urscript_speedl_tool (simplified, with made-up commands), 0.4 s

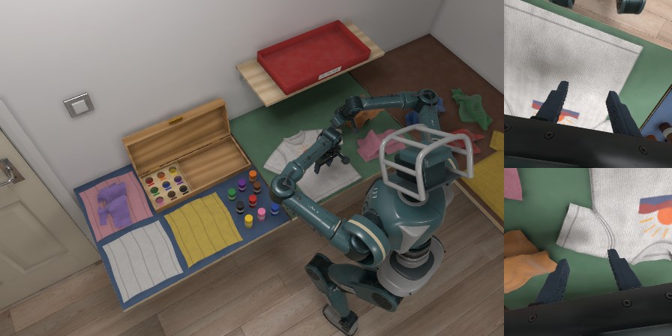R 409 1477 1176, -14 96 23, -81 2 -59, 55. L 322 1454 940, 0 100 0, -81 -1 -59, 55. Base. Camera 1570, 2 84 54, 100 -2 0

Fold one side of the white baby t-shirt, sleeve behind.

right: speedl(in_tool([-0.079, 0.088, 0.067, 0.00, -0.08, 0.11]), a=5)
right: rq_move(126)
left: speedl(in_tool([0.104, -0.143, 0.073, -0.01, -0.01, 0.13]), a=5)
left: rq_move(128)
set_base([0.000, 0.000, 0.000])
